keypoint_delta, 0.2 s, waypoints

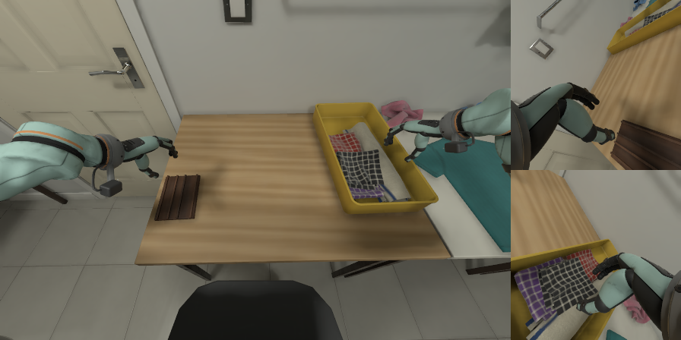R 390 377 344, 1 100 -3, -38 3 92, 53, tips 13 7 104, 18 72 105, 3 72 105. L -226 362 283, 8 99 15, -50 17 -85, 52, tips 13 -7 105, 18 -72 105, 3 -72 105. Base. Head 0 46. Camera 549, 0 81 59, 100 0 0

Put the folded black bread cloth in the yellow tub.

R505485473501503502490496518t500496500i500504500m500504500 L499495495493502489506498509t500506500i500495500m500494500 B500500500
